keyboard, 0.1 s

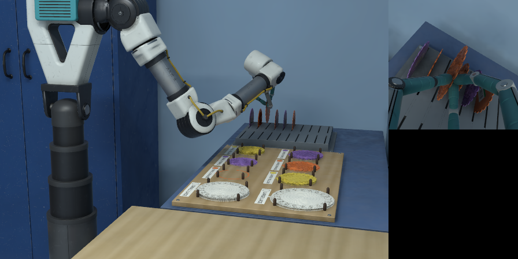R 285 382 2180, 23 61 76, 96 0 -29, 0, tips 0 -8 199, 4 3 199, -4 3 199. Base. Camera 1300, 0 22 98, 100 0 0

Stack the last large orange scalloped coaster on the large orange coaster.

> a2 r4 s6 z6 thumb 0 4 -1 index -5 -2 -3 middle 5 -2 -3
